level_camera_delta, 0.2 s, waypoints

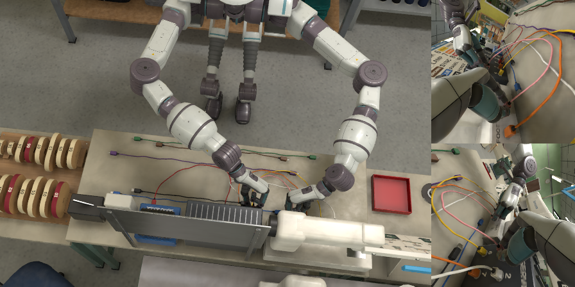R 165 1632 494, -5 81 -58, 98 -9 -20, 1, tips 21 43 153, 25 72 155, 9 56 78. L 327 1700 474, -16 82 -55, 99 16 -4, 2, tips 24 -41 154, 29 -70 156, 9 -56 79. Base. Camera 1757, 1 91 42, 100 -1 0

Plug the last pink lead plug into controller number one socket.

R498505492500500500499t503524491i503476490m500500501 L499507493500500500498t500473490i500525490m500500500 B500500500
